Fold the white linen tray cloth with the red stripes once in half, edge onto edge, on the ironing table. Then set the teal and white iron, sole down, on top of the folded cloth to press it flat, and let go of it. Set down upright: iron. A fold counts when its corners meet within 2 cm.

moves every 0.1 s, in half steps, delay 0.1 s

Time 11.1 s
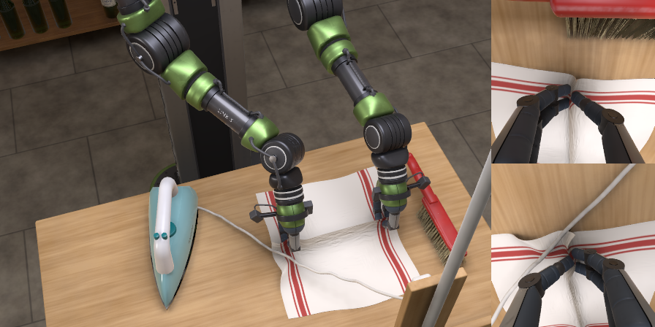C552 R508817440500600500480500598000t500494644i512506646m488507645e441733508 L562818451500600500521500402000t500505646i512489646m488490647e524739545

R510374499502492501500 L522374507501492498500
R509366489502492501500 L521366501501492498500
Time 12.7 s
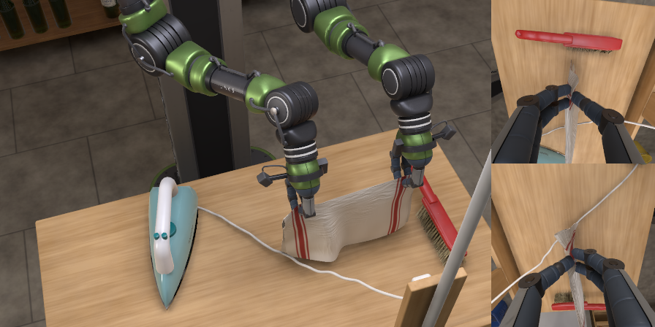C552 R513775432500600500472500596000t500494644i512506646m488507645e443731505 L566775448500600500527500404000t500505646i512489646m488490647e526738541

hold
hold
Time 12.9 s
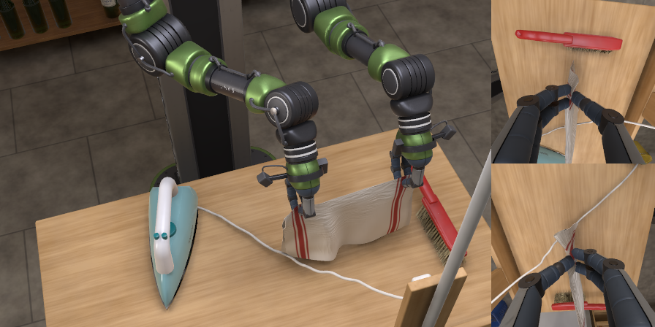C552 R513775432500600500472500596000t500494644i512506646m488507645e443731505 L566775448500600500527500404000t500505646i512489646m488490647e526738541

hold
hold
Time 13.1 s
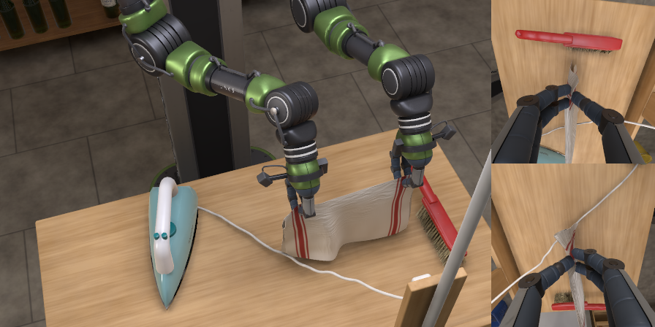C552 R513775432500600500472500596000t500494644i512506646m488507645e443731505 L566775448500600500527500404000t500505646i512489646m488490647e526738541

hold
hold
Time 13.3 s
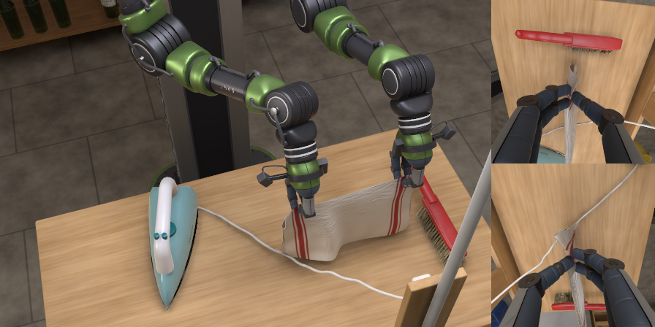C552 R513775432500600500472500596000t500494644i512506646m488507645e443731505 L566775448500600500527500404000t500505646i512489646m488490647e526738541

hold
hold
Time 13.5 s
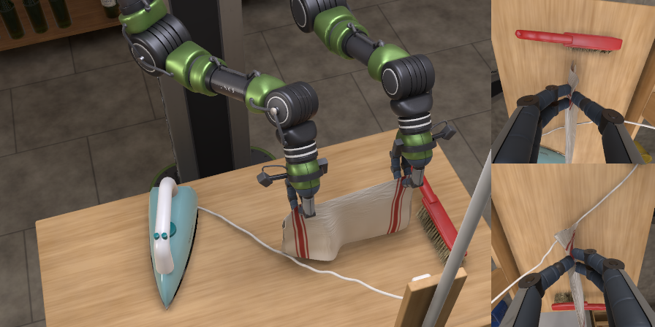C552 R513775432500600500472500596000t500494644i512506646m488507645e443731505 L566775448500600500527500404000t500505646i512489646m488490647e526738541

hold
hold
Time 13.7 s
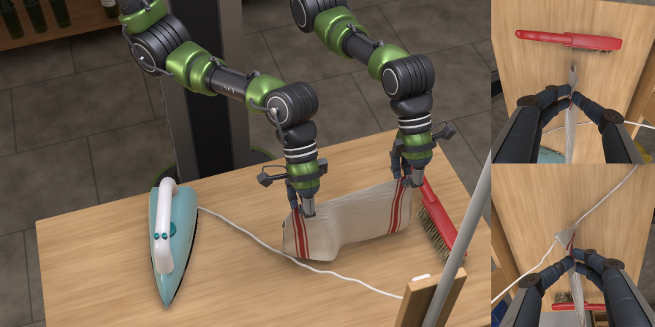C552 R513775432500600500472500596000t500494644i512506646m488507645e443731505 L566775448500600500527500404000t500505646i512489646m488490647e526738541

hold
hold
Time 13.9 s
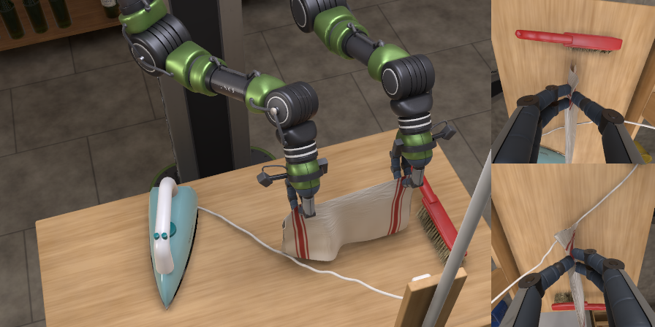C552 R513775432500600500472500596000t500494644i512506646m488507645e443731505 L566775448500600500527500404000t500505646i512489646m488490647e526738541

hold
hold
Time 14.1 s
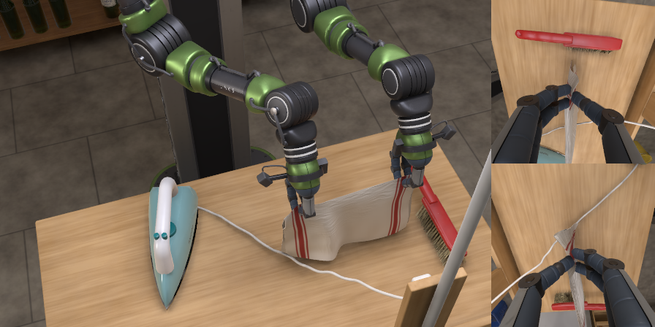C552 R513775432500600500472500596000t500494644i512506646m488507645e443731505 L566775448500600500527500404000t500505646i512489646m488490647e526738541

hold
hold
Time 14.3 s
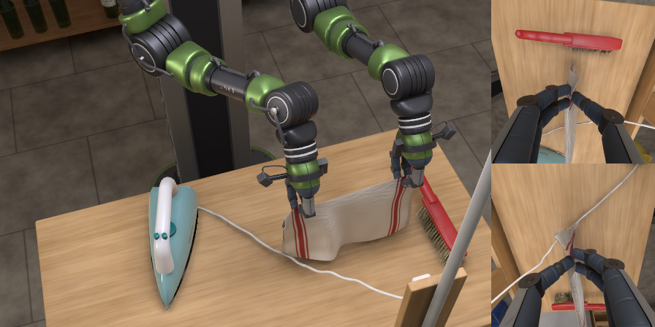C552 R513775432500600500472500596000t500494644i512506646m488507645e443731505 L566775448500600500527500404000t500505646i512489646m488490647e526738541

R490502505 L501502510
R488510514 L499508516
R483522530 L495520533
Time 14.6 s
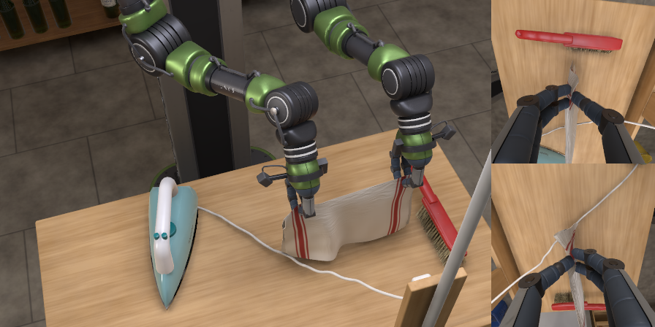C552 R512775432500600500472500596000t500494644i512506646m488507645e442731505 L566776448500600500527500404000t500505646i512489646m488490647e526738542

R479534543 L491532547
R475548560 L486546565
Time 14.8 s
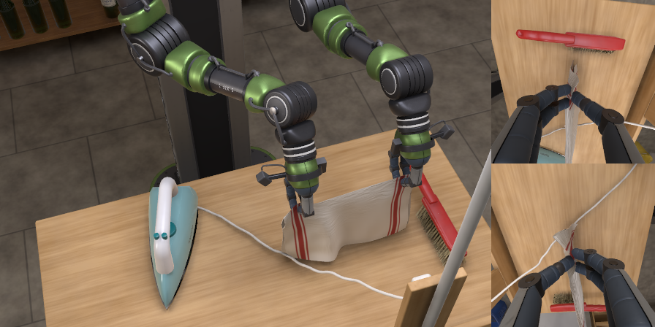C552 R512777434500600500472500596000t500494644i512506646m488507645e442732506 L565777450500600500527500404000t500505646i512489646m488490647e525739543

R471556570 L484556576
R469564577 L482562582
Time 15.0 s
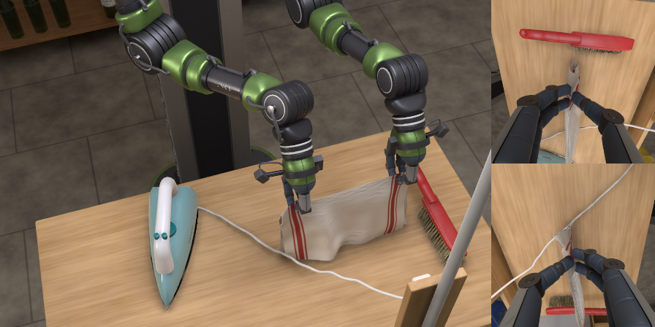C552 R511780439500600500472500596000t500494644i512506646m488507645e439733509 L564781454500600500527500404000t500505646i512489646m488490647e523740547

R469566580 L481564583
R468568582 L480564585
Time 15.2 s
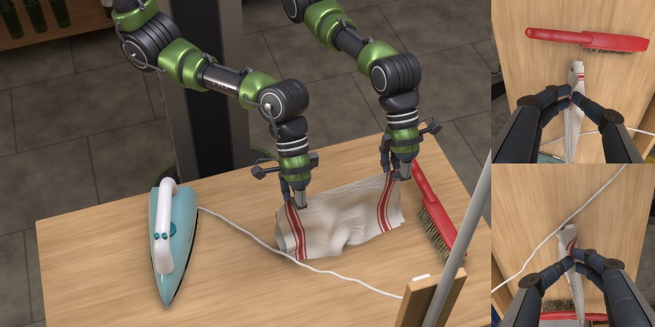C552 R509785444500600500472500596000t500494644i512506646m488507645e436735513 L563786460500600500527500404000t500505646i512489646m488490647e521741553

R468568582 L480564585
R468568582 L480566585
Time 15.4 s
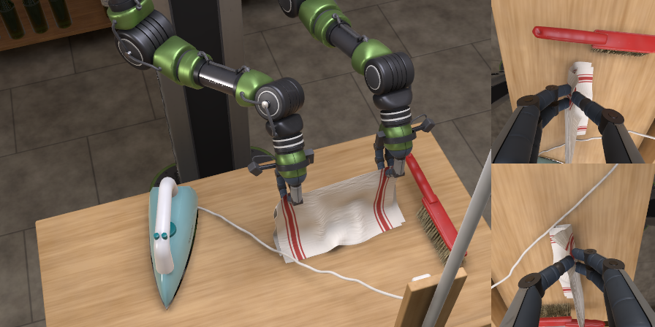C552 R507791452500600500472500596000t500494644i512506646m488507645e431738519 L561792467500600500527500404000t500505646i512489646m488490647e517742561

R466568581 L480566585
R466568581 L480566585
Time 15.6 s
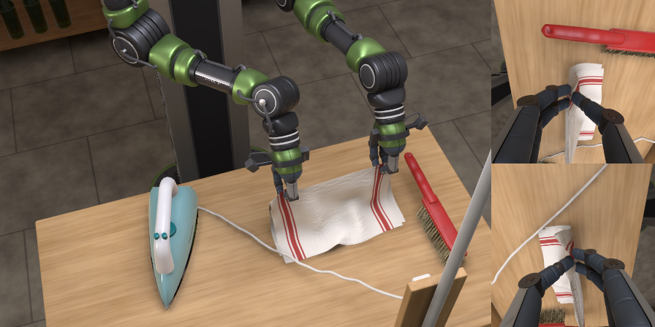C552 R506795456500600500472500596000t500494644i512506646m488507645e429739520 L559795472500600500527500404000t500505646i512489646m488490647e515742564

R466568581 L480566585
R466568581 L482566586
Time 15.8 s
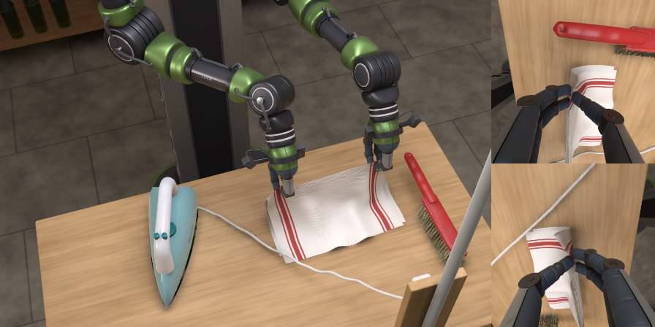C552 R504800462500600500472500596000t500494644i512506646m488507645e426740524 L557800478500600500527500404000t500505646i512489646m488490647e513742570

R468568582 L482566586
R466568581 L482566586
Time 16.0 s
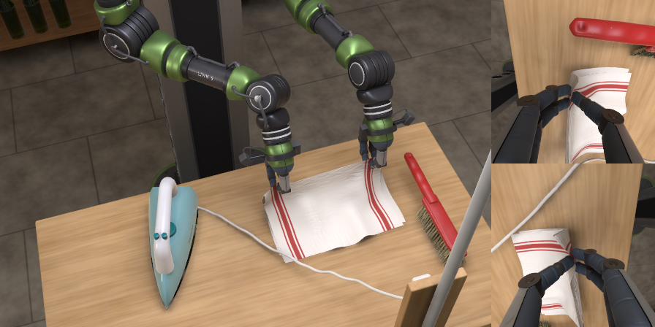C552 R502805468500600500472501596000t500494644i512506646m488507645e423741526 L556806484500600500528500404000t500505646i512489646m488490647e510741575

R466568581 L481564583
R468562575 L484558576
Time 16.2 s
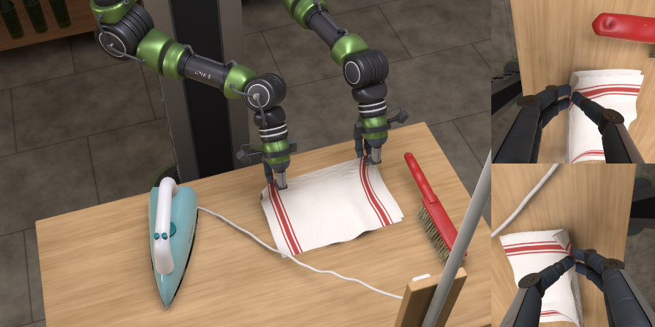C552 R500810474500600500472501596000t500494644i512506646m488507645e420741529 L554811490500600500528500404000t500505646i512489646m488490647e507740579

R471552562 L486548565499500497500
R475540546 L492536549
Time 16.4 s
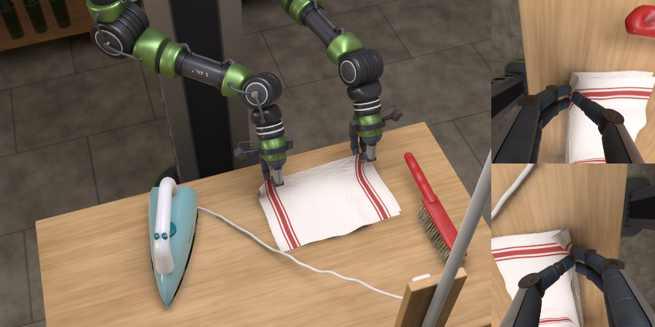C552 R499815480500600499472501596000t500494644i512506646m488507645e417741530 L553815495499600500528500404000t500505646i512489646m488490647e504739583

R479528532t500526483 L496526536t500470480i500522489m500524488
R484518518t500517490i500486493m500488494 L500514522t500479487i500515493m500516492
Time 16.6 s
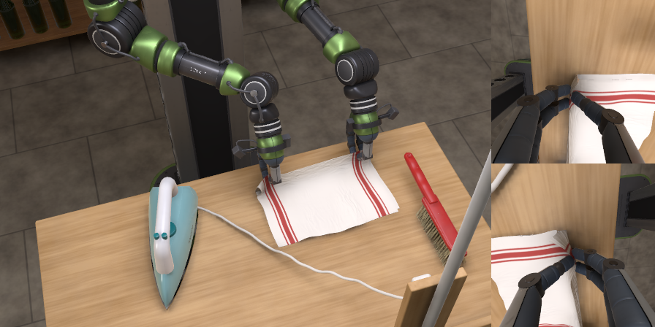C552 R498817483500600499472501596000t500494644i512506646m488507645e415742531 L552818499500600500528500404000t500505646i512489646m488490647e502739585

R486512510t500500498i500502498m500502499 Lt500500496i500502498m500502498
Rt500487501i500513500m500512501 Lt500514499i500492500m500491500
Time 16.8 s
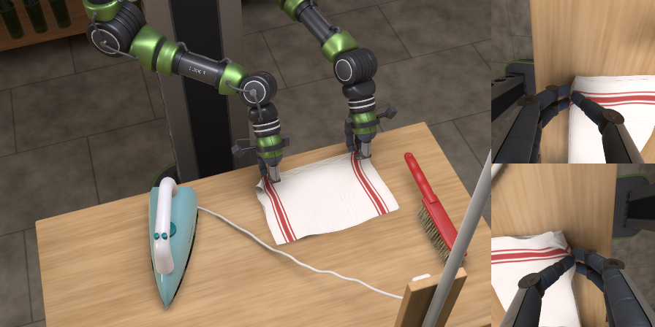C552 R497819485500600500472501596000t500493644i512506646m488507645e414742532 L551819500500600500528500404000t500505646i512489646m488490646e501738586

Rt500485502i500515501m500513502 Lt500517499i500491500m500489500
Rt500485502i500514502m500512502 Lt500518501i500489501m500488501
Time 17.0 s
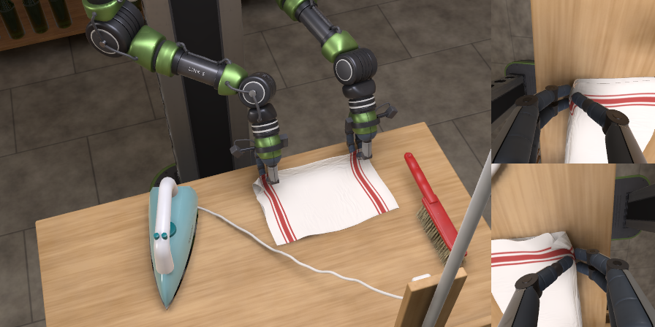C552 R496820485500600500472500596013t500485645i512514646m488515646e414742532 L552819501501600500528500404012t500514644i512485646m488485646e501738586

Rt500493501i500506501m500506501 Lt500508501i500495501m500494501
Rt500498500m500501500 Lt500501501m500499501
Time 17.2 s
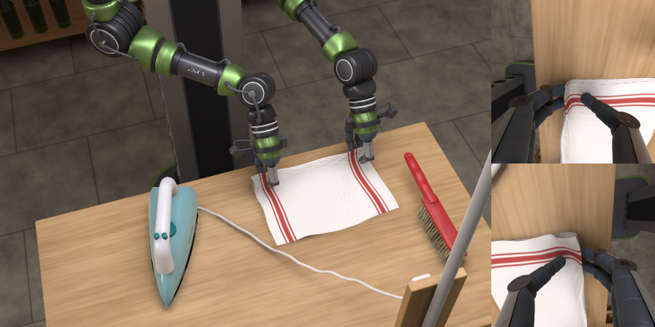C552 R496820485499600500472500596024t500479646i512520647m488520647e414742532 L552819501501600500528500404025t500522645i512480646m488480646e501738586

Rt500501500 Lm500501500
L498500503
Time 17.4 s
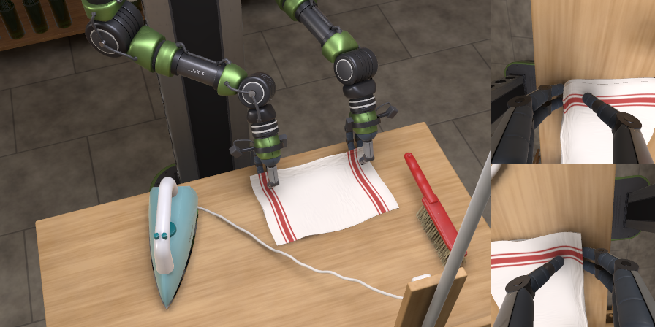C552 R496820485499600500472500596026t500478646i512520647m488521647e414742532 L552819501501600500528500404026t500522645i512479647m488479647e501738586

R499500504 L498502503
hold
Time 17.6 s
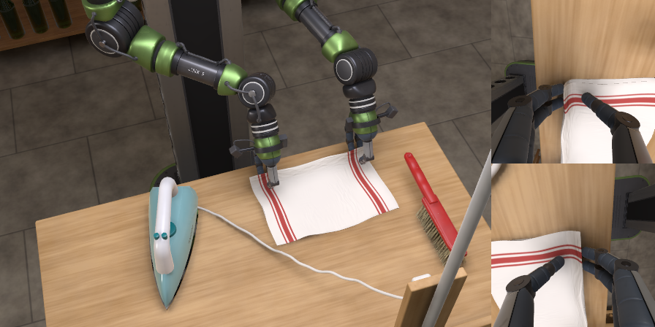C552 R496820485499600500472500596025t500479646i512520647m488520647e414742532 L552819501501600500528500404024t500521646i512480647m488480647e501738586

R498502503 L498502503
R498502503
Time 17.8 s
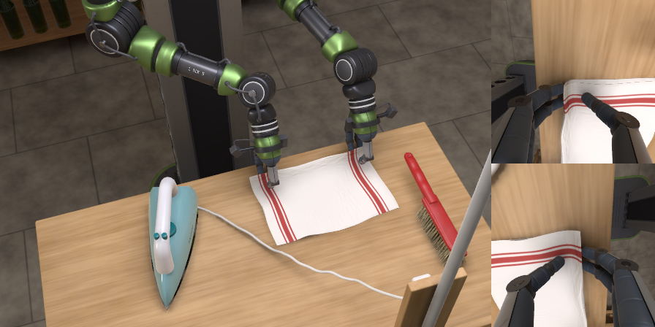C552 R496820485500600500472500596024t500479646i512520647m488520647e414742532 L552820501501600500528500404024t500521646i512480647m488480647e500738586

R498502503 L498502503
R496500509 L497500508502500501500
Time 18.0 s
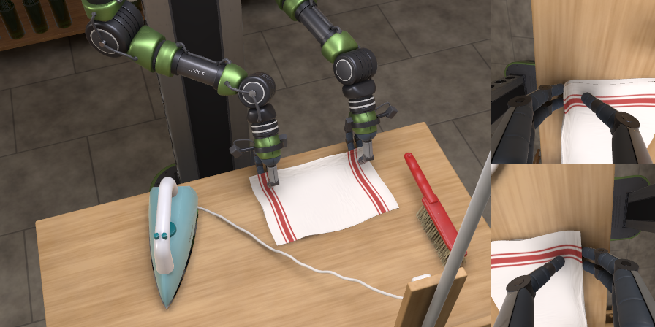C552 R496820485499600500472500596024t500479646i512520647m488520647e414742532 L552820501501600500528500404024t500521646i512480647m488480647e500738586

R493500517 L495500516506500502500
R490500534 L489496531514500504500
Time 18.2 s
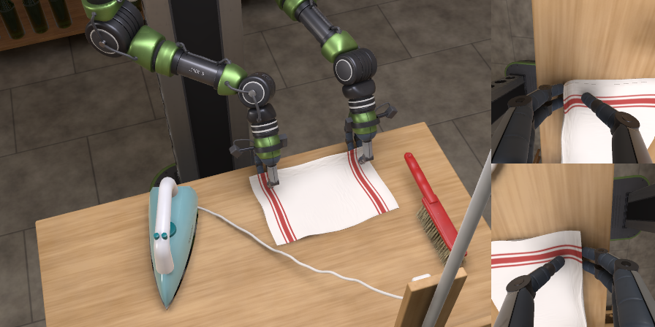C552 R496820486499600500472500596024t500479646i512520647m488520647e413742532 L552820502500600501528501404024t500521646i512480647m488480647e500738587

R485498548 L485494545523500505500
R483492558 L484488554526500508500
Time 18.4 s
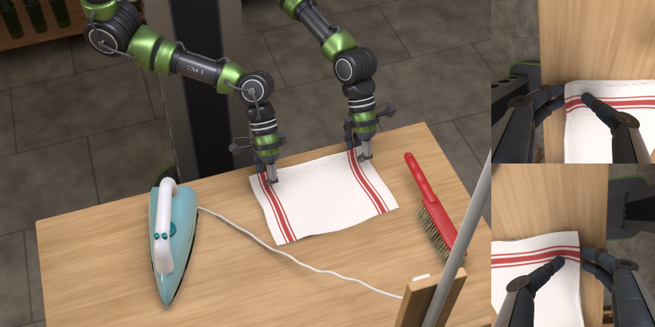C552 R495820489499600500472500596024t500479646i512520647m488520647e412742533 L551820505499600505528505404024t500521646i512480647m488480647e500738587

R482484560 L484480554529500507500
R484468550 L489464543
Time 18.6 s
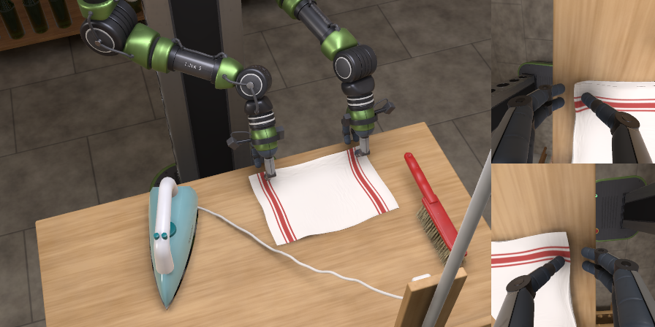C552 R494820492499600499472500596024t500479646i512520647m488520647e410742533 L550819508497599511527511404024t500521646i512480647m488480647e500738587

R489452536 L491450528514498504500
R493440522 L495440511
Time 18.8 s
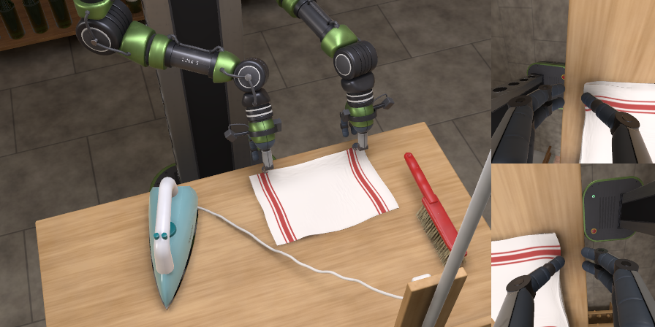C552 R493817496500600499472501596024t500479646i512520647m488520647e408742534 L549817511496599517527517405024t500521646i512480647m488480647e499738588

R496436514 L499436502
R497444508 L499444497
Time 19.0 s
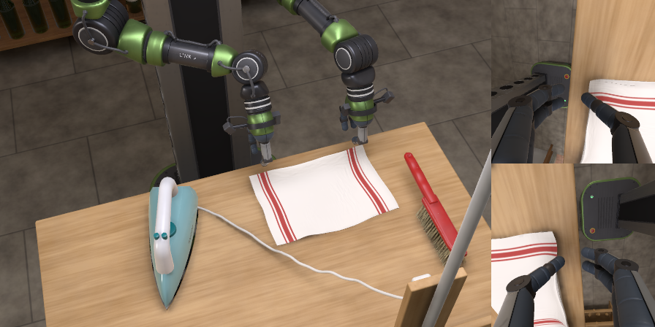C552 R492812498500600499472500596024t500479646i512520647m488520647e405742535 L548811512495598518528519406024t500521646i512480647m488480647e499737589

R498458503 L499458497
R498474503
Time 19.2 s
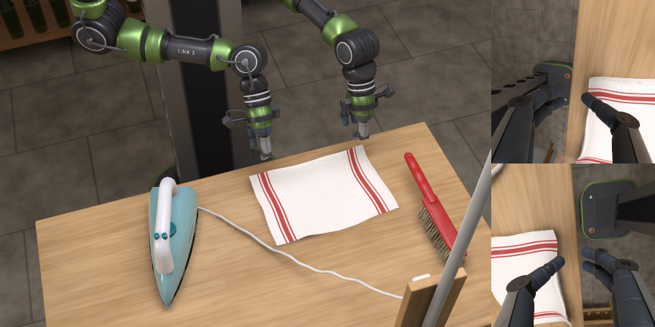C552 R492808498500600500472500596024t500479646i512520647m488520647e404742535 L549807512495598518528519406024t500521646i512480647m488480647e499737589

R499488502502500501500
R499494502 L500494500
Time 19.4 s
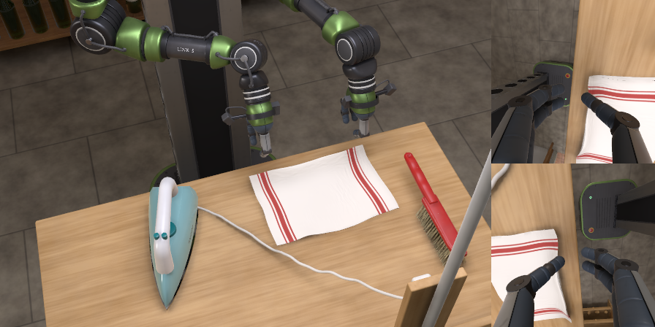C552 R492807498500600500472500596024t500479646i512520647m488520647e404742535 L549806512495598519528519406024t500521646i512480647m488480647e499737589

hold
hold
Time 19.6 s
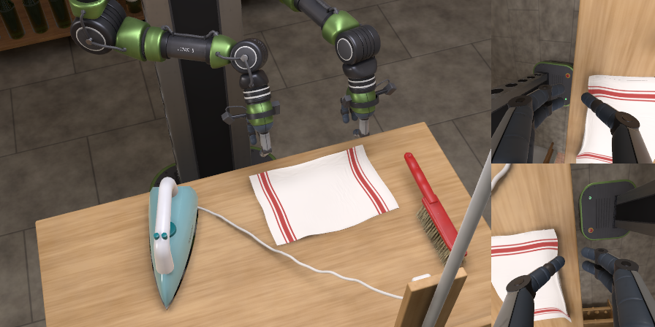C552 R492806498499600500472500596024t500479646i512520647m488520647e404742535 L549806512495598519528519406024t500521646i512480647m488480647e499737589

hold
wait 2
R497488498501506498500t500492500i500508500m500508500 L499492502498500499500
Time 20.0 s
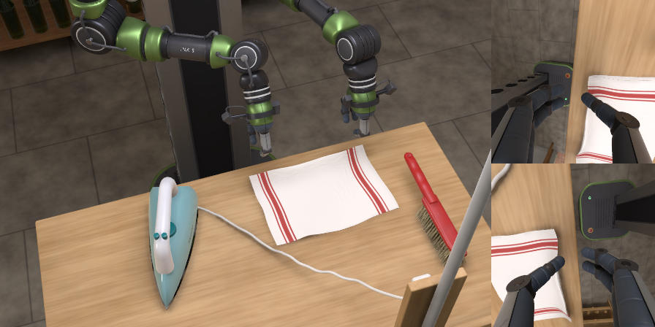C552 R492806498499600500472499596024t500479646i512520647m488520647e404742535 L549806512495598519528519406024t500521646i512480647m488480647e499737589

R492474495503514499500t500489500i500510500m500511500 L499482502
R483444486509532501500 L502462501496500499500
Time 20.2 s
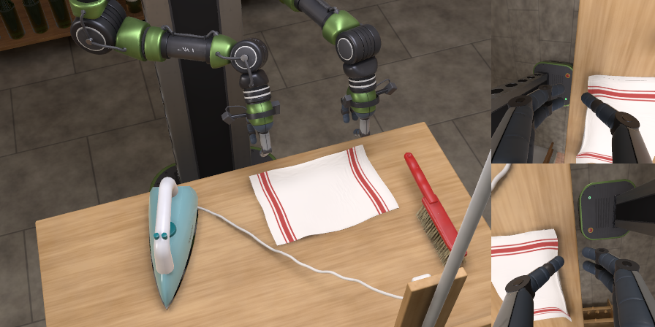C552 R492806498500600501473499596030t500476646i512523647m488523647e404742535 L549805512495598518528519406024t500521646i512480647m488480647e499737589

R472416477514548500500 L507444500494500498500
R459390461520564499500m500502500 L521426497491500496500
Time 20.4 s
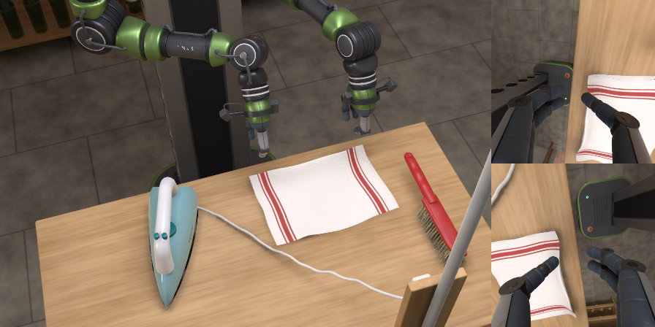C552 R491802497500600503481497598043t500469646i512529647m488530647e404742535 L549803512495598517528518406024t500521646i512480647m488480647e498737590

R444376447525576498500i500501500 L535418494491500496500
R428378431527582496500 L552420491488500497500
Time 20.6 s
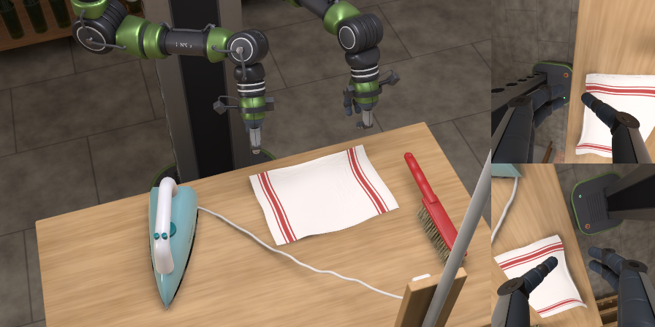C552 R488794494501600508497492600045t500468646i512530647m488531647e405742535 L550797511496599515528515405024t500521646i512480647m488480647e497737590

R412388419529586493500 L566430486488500497500
R397410406528586490500 L582444484488502497500
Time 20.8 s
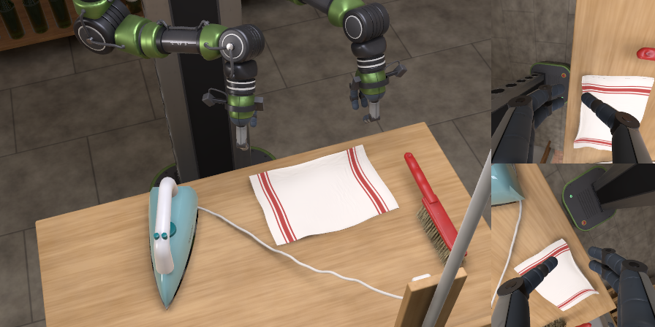C552 R482782488506599516524483596045t500468646i512530647m488531647e407742535 L556790510497599511528511405024t500521646i512480647m488480647e497737586

R386432397528588487500 L590454483488502497500
R378456391525588483500 L596464481488500497500
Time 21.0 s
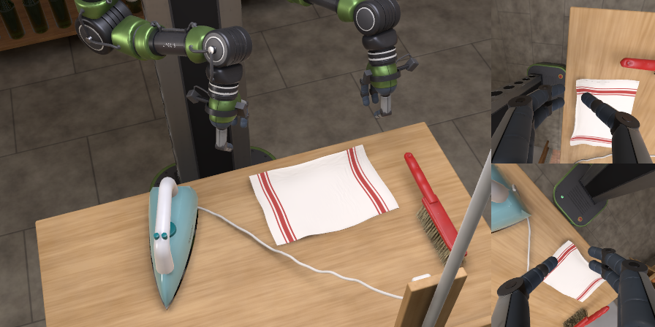C552 R474776480514597521544475586046t500468646i512530647m488531647e408742534 L562786509498600508528508404024t500521646i512480647m488480647e498739582

R373476388523588479500 L596472481491500496500
R371492387520588477500 L591476481491500496500
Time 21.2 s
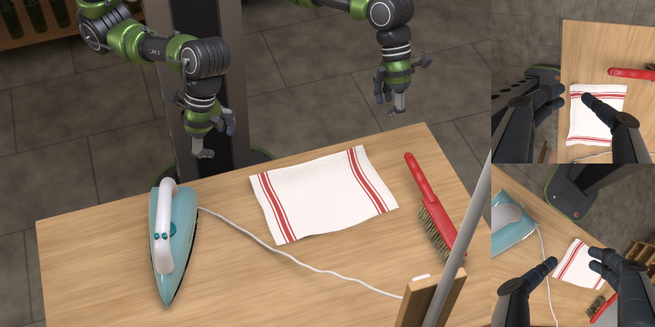C552 R467774474521595523557469576046t500468646i512530647m488531647e409742534 L568784507498600505528506404024t500521646i512480647m488480647e499739579

R371504387519588474500 L582480484491500496500
R371514387518588473500 L564484489492500497500
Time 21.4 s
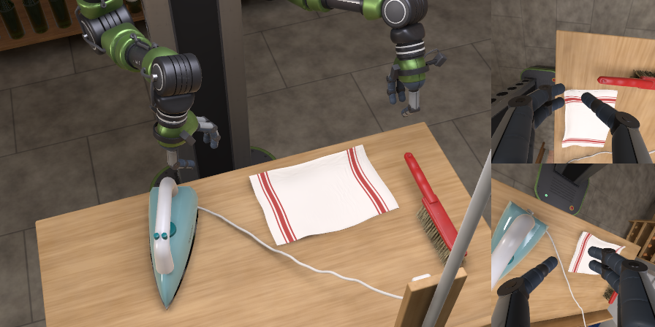C552 R458773465532592522570461560046t500468646i512530647m488531647e409742533 L575783506499600503528503404024t500521646i512480647m488480647e503740575

R371522390515588474500 L545488493
R380530398512582474500 L527492496497500498500
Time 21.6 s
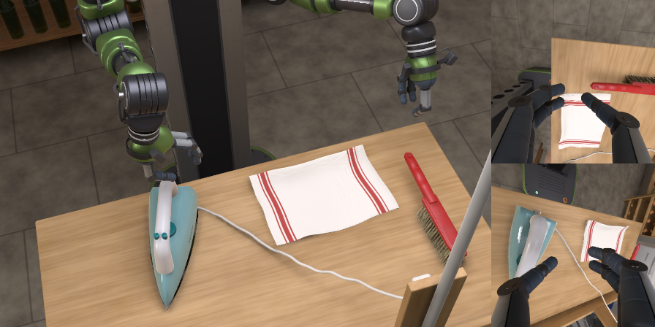C552 R447775454546587517580451535046t500468646i512530647m488531647e410742530 L581781505500600501528501404024t500521646i512480647m488480647e507741571

R393534411510574478500
R418532432508558484500
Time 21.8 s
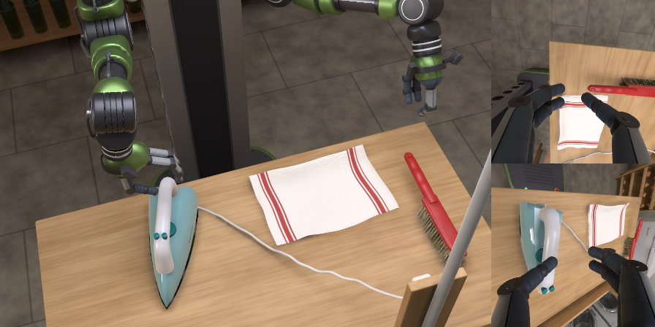C552 R441776448553584511582446521046t500468646i512530647m488531647e410742529 L582781504500600500528500404024t500521646i512480647m488480647e507741570

R441528454505542489500
R467518474503526495500
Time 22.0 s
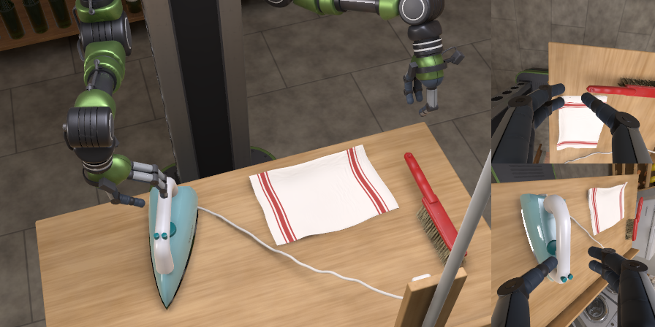C552 R434779443558581504581442507046t500468646i512530647m488531647e410742526 L582781504500600500528500404024t500521646i512480647m488480647e508741570

hold
hold
